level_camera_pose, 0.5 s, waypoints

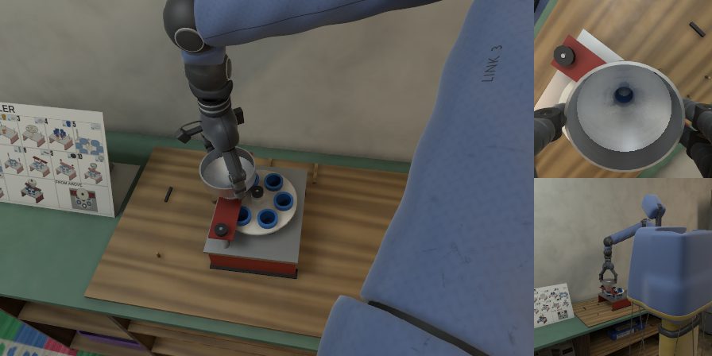R -114 651 531, 0 100 0, -42 1 91, 115, tips 0 -69 177, 15 69 179, -15 69 179. Camera 907, -3 79 61, 100 4 0
R471663383500600500458501591115t500500500i500500500m500500500

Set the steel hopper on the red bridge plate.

R471660383500600500458501591126t500492500i500507500m500508500
